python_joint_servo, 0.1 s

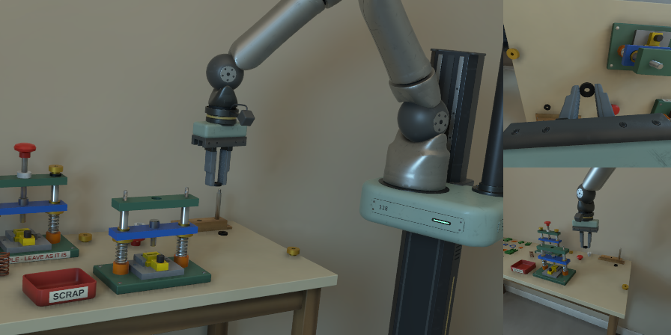R joints 19 31 -16 106 12 44 61, 464 -260 982, 0 0 -100, 98 -21 0, 22. Torso joints 579. Base. Camera 1639 654 1304, -80 -56 -19, -59 80 9
arm.servo_j([0.329, 0.539, -0.282, 1.858, 0.208, 0.774, 1.059])
arm.gripper.move(0.022)
torso.move(0.579)
base.move(0.000, 0.000, 0.000)

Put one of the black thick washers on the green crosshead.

arm.servo_j([0.278, 0.587, -0.296, 1.704, 0.209, 0.879, 1.161])
arm.gripper.move(0.000)
